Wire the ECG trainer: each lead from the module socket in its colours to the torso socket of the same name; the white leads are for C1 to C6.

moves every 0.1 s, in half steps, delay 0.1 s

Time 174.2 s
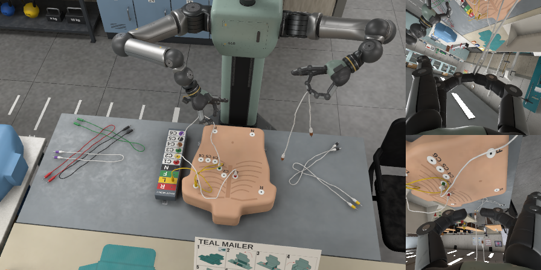C553 R509830518550582473543503590022t500479629i523599632m500519631r477603629e415782582 L583752490417548471549536420000t500509629i523414642m500496632r477422645e672759568

R499494515502502500500 L394466555520498507500e471478474
R499496515 L394470555520498505500e469474475
R501496512502500501500 L398480554518498506500
R502496510 L405490550516498504500
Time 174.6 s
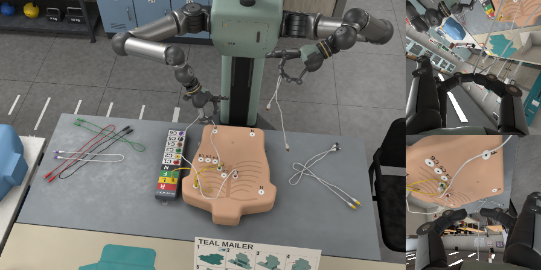C553 R509829521550583474544502590022t500479629i523599632m500519631r477603629e414781582 L559745502415548477548551428000t500509629i523414642m500496632r477422645e665754562

R502496508 L416496544513500503500
R502496508502500501500 L424496542509500502500
R502496510 L433500537506500500500t500488492m500519486
L442498533t500492495m500514491r500501500
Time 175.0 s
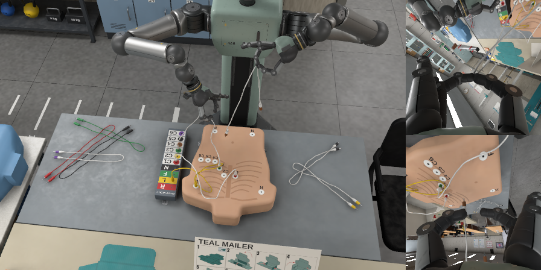C553 R510828522549583475544501590022t500479629i523599632m500519631r477603629e415781582 L541745511415548481547557433000t500509629i523414642m500496632r477422645e658751556

R501498506 L451498529t500493496m500511492e474484488
R501498506502500500500 L461498524
L470498520r500499500
R503498503 L479498514
